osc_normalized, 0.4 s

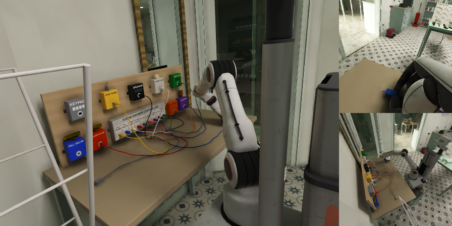R 379 -565 -3, 4 -42 -91, -100 -8 -1, 0, tips 24 50 153, 26 83 156, 9 61 96, -14 57 86, -30 57 77. Base. Camera -176 591 485, 65 -70 -30, -75 -65 -10

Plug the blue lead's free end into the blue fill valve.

[0.005, 0.013, 0.028, 0.000, 0.000, 0.000, 1.00, 0.000, 0.000, 0.000, 0.000, 0.000, 0.000, 0.000, 0.003, -0.026, -0.005, 0.007, -0.022, -0.004, 0.007, -0.020, 0.000, 0.000, 0.000]
